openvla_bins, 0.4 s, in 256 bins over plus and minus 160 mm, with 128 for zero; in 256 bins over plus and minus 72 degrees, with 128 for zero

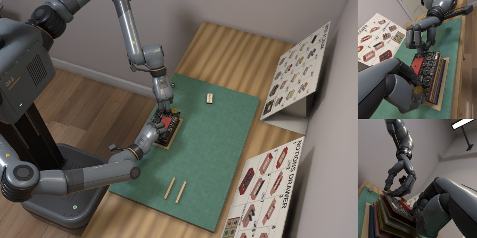R -71 41 1348, 54 -14 83, 40 -83 -40, 0, tips 23 44 80, 23 38 118, 6 44 75, -13 41 66. L -70 -53 1414, 0 59 81, -39 -75 54, 13, tips 18 -34 122, 25 -64 124, 6 -63 123, -13 -42 57. Base. Camera 1205, 0 -59 -81

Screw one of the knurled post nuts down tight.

128 128 128 128 128 128 1 128 128 128 128 127 128 128 128 128 128 128 128 128 128 128 128 152 162 2 127 129 129 128 128 128 128 128 128 128 127 127 128 128 128
